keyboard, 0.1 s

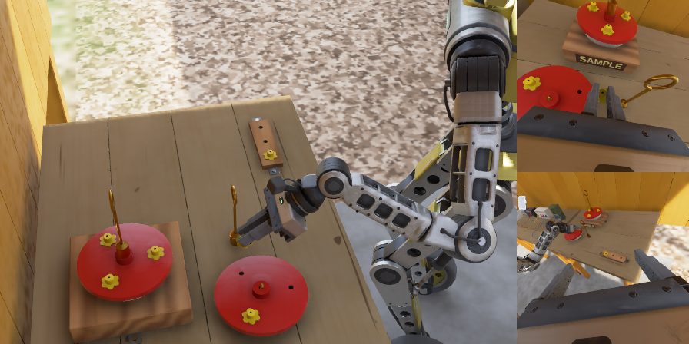R 211 666 1350, -60 47 -65, -72 4 69, 110. L -22 925 796, -78 62 -13, -16 0 99, 14. Base. Camera 1022, 0 69 72, 100 0 0

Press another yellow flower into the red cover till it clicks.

L> a1 f4 s10 x14
